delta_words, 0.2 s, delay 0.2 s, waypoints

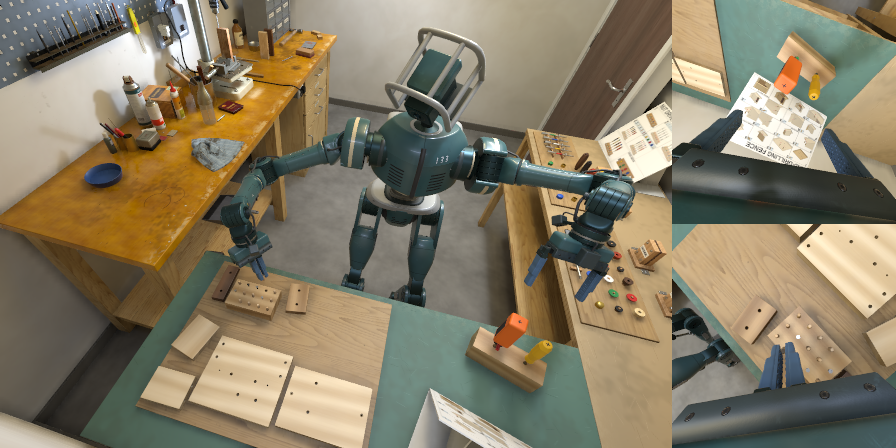R -178 840 550, 29 91 -29, -71 0 -70, 6. L 530 623 395, -21 89 -41, 97 13 -22, 110. Base. Camera 978, 4 74 67, 100 -5 0

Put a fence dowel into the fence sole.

R left 1 up 3 away 1 ccw 1 close 6 L down 1 away 1 tipaway 0 B500499502
